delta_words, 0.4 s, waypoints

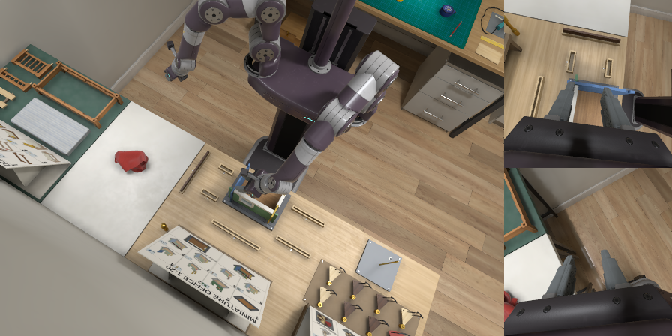R -238 1115 869, -36 85 39, 74 1 67, 43. L 68 1126 388, -49 83 28, 50 0 87, 45. Base. Camera 1329, 8 92 37, 100 -9 0

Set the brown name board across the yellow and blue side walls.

R right 1 open 1 L right 1 near 1 tipaway 0 B474402499
